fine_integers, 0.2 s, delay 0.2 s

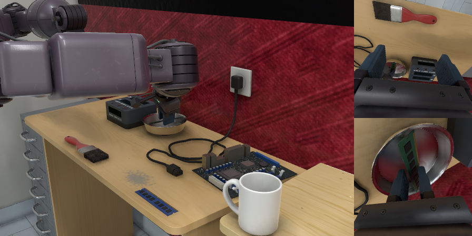R 826 70 54, 25 35 -90, 11 92 38, 22. L 565 149 218, 0 0 -100, 0 100 0, 94. Camera 104 -913 488, 58 74 -34, 78 -62 -2
82557,6962,5352,2305,28556,5545,2171,56477,14864,21802,-8,31416,4,9400

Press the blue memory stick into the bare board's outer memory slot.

82312,5343,7339,2191,29098,2811,2171,56484,14878,21786,-9,31417,5,9400
